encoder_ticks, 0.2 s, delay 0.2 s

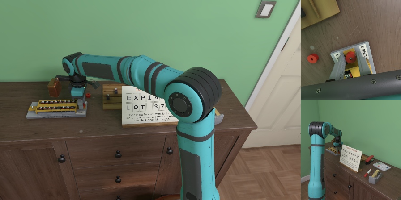R joints -48 12 99 0 70 -42, 529 519 37, 0 0 -100, -100 0 0, 29. Camera -249 284 745, 76 -9 -64, -4 -99 9
1502,2183,3169,2045,2839,1568,29

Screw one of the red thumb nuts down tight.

1502,2182,3170,2045,2837,1090,29
